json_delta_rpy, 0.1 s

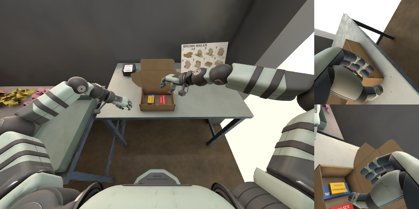R 541 -45 1038, 9 30 -95, 70 65 28, 36, tips 13 15 104, 18 63 106, 4 63 105, -10 64 102. L 502 192 913, 22 0 -97, 1 100 0, 25, tips 13 -20 104, 18 -58 105, 3 -59 105, -11 -59 102. Base. Head 0 52. Camera 130 1 1433, 61 0 -79, 0 -100 0

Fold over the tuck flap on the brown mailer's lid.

{"right": {"position": {"x": 14.3, "y": 2.0, "z": 9.1}, "rotation": {"roll": 1.5, "pitch": 0.2, "yaw": -3.6}}, "left": {"position": {"x": 10.2, "y": -6.8, "z": -1.3}, "rotation": {"roll": 0.0, "pitch": -0.8, "yaw": 0.0}, "grip": 0.33}}
